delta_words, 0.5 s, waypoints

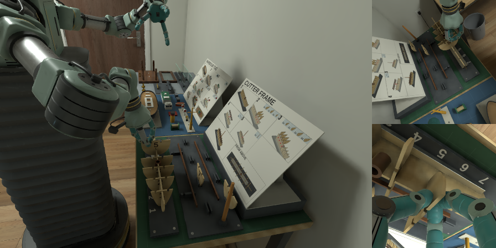R -110 438 596, 28 96 6, -23 1 97, 0, tips 0 -9 145, 5 4 144, -5 4 145. L -113 94 928, 8 50 -86, -100 3 -8, 142, tips 0 82 147, 71 -41 147, -71 -41 147. Base. Camera 1367, 3 51 86, 100 -7 0

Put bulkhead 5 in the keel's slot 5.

R down 8 open 34t500527481i471481470m529482470 L right 0 B500500500
